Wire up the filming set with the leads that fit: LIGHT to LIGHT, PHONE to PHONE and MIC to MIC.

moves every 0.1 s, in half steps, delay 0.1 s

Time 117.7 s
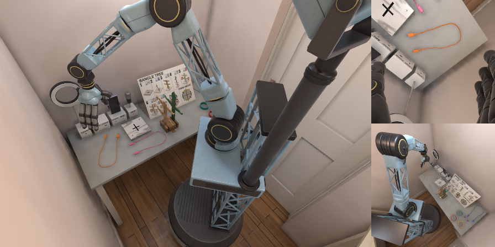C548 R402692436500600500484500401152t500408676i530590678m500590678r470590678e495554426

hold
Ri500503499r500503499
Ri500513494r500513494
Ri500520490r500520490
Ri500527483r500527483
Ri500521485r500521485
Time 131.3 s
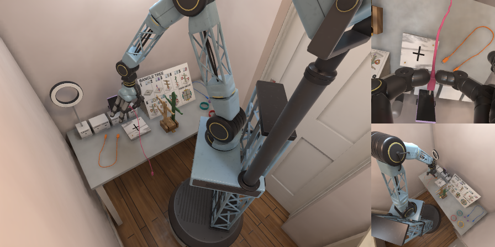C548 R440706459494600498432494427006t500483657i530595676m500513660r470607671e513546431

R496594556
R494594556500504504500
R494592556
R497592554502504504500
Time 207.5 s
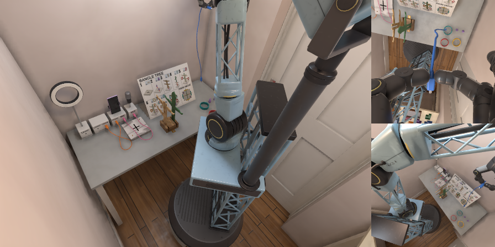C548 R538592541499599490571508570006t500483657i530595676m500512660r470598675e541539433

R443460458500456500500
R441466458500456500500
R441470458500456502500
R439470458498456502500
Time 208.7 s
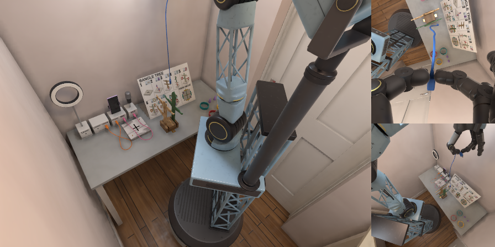C548 R495573513508600494474508596006t500483657i530595676m500512660r470598675e541536418

R425510457498456502500
R423524457500458500500
R419538455500458502500
R419556453500456502500
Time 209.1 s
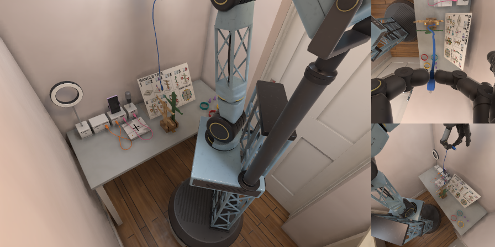C548 R481574505509600496447508585006t500483657i530595676m500512660r470598675e539536416

R419572455500456502500
R417584453500456502500
R415592450500456502500
R415592446502456502500
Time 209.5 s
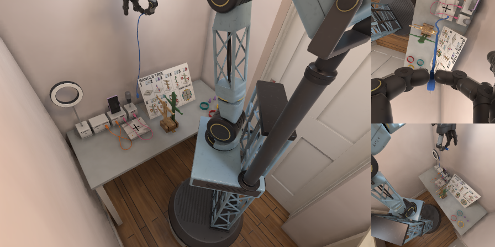C548 R460590494510600500420508559006t500483657i530595676m500512660r470598676e537536414

R413590446502456502500
R413586446500456502500
R411584444500456504500
R412576442500458504500
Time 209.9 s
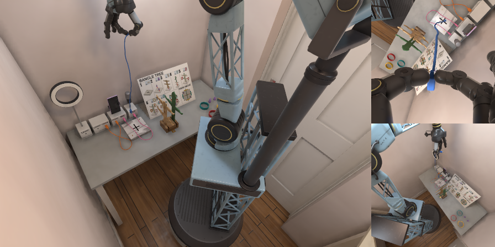C548 R442610483509600503405508529006t500483657i530595676m500512660r470598676e531537414

R414568440500456502500
R412560440502456502500
R414554440502458502500
R416548438500458504500
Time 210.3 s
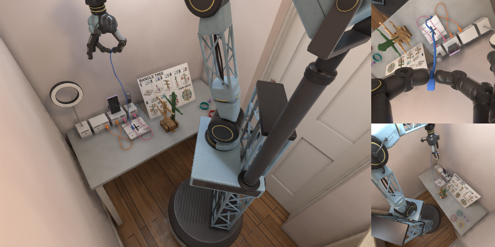C548 R425624472508600505400508500006t500483657i530595676m500512660r470598676e521540415

R418542441500458504500
R424538443500460502500
R428536443500464502500
R433536446500466502500
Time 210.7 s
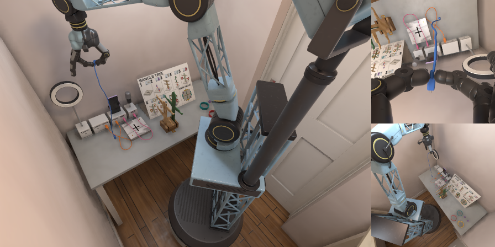C548 R404635457504600508406507466006t500483657i530595676m500512660r470598676e510544415

R439536450500468502500
R447538454500472502500
R453540457500474502500
R471546458500474502500
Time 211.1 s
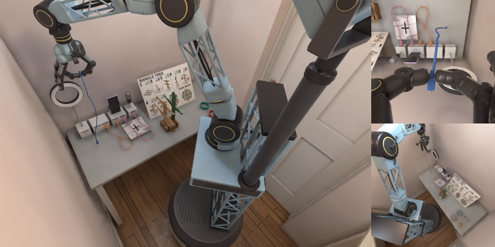C548 R391644446502600508417507444006t500483657i530595676m500512660r470598676e500549415

R494556462500476502500
R528560468500480502500
R552558475500482502500
R541536487
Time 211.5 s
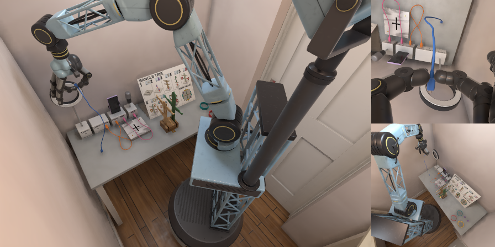C548 R388654438501600509427506432006t500483657i530595676m500512660r470598676e498550414

hold
hold
Rt500509495i500499500m500483489r500499500
Rt500506497i500497501m500488493r500498501
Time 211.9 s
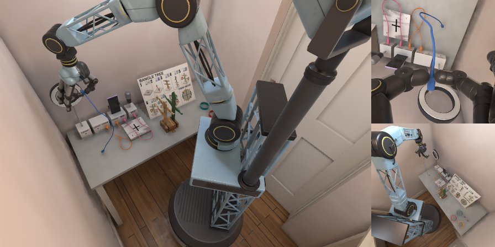C548 R394660436499600509432506427006t500483657i530595676m500512660r470598676e501548414

Rt500505498i500498501m500489494
R500500500i500501500r500498500
Rr500500499
Rr500499500
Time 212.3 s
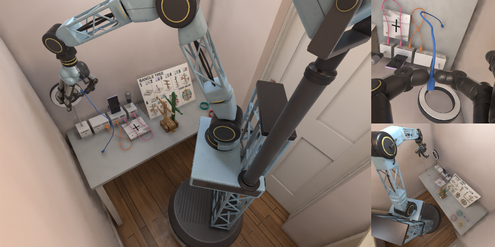C548 R394660436499600509432506427006t500482658i530593677m500512660r470595676e501548414

hold
hold
R506508498500498500500
R514518495
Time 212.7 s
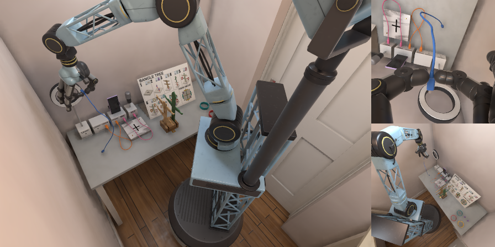C548 R394660436499600509431506427006t500482658i530594677m500512660r470595676e501548414

R527534492500498500500
R537550488500498500500
R549566487500496498500
R555576486500494498500t500507496m500487492
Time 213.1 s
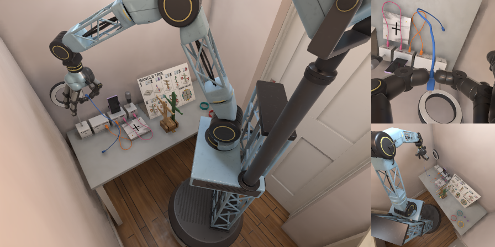C548 R399667434499600509433506426006t500482658i530594677m500512660r470595676e503547413

R549580487t500509496m500485491
R536582494t500510495m500483490
R516586505t500511494m500481488
R499590514500502498500t500512493m500479486
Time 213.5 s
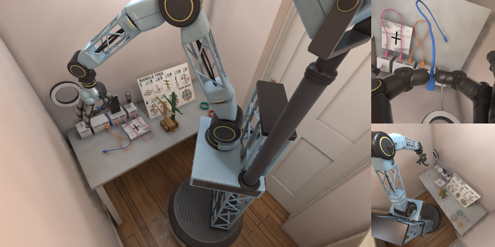C548 R410685432500600509435506424006t500482658i530594677m500512660r470595676e503547413

R481592521500504498500t500513493
R468592526500506500500
R464592528500508502500m500478486
R464592530500508502500
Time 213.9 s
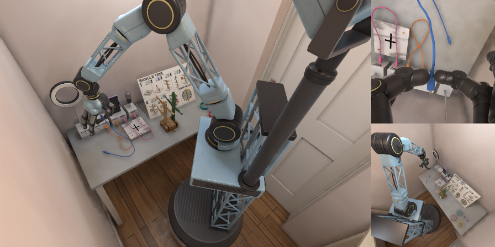C548 R407702435501600509433507426006t500483658i530594677m500512660r470595676e489556417

R464592530500506502500
R462592532502506502500
R462592532502508502500
R464590530500508502500
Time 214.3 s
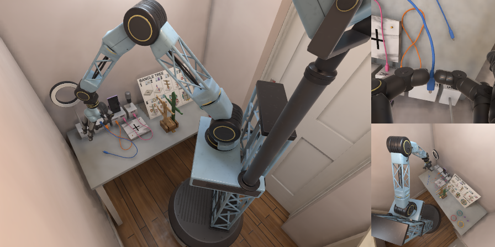C548 R399725442502600508429507430006t500483658i530594677m500512660r470595676e473569422

R464590530500506502500
R464590532502506502500
R464588530502506502500
R466580528500506502500
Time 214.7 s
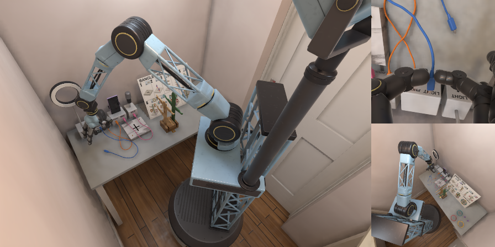C548 R392743448503600508426507434006t500483658i530594677m500512660r470595676e460585427

R470568528500504502500
R474554526500504502500
R481536521
R487522515
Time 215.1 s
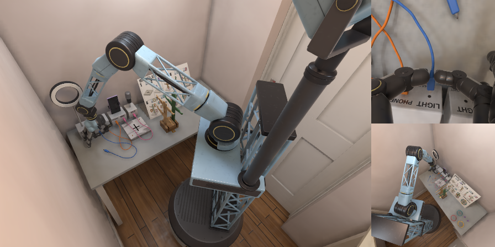C548 R385760455503600508423507437006t500483658i530594677m500512660r470595676e452600431

R491510511t500511494m500480487
R496506506t500508496i500498500m500485491r500498501
R498502504t500505497m500489493
Rr500499500
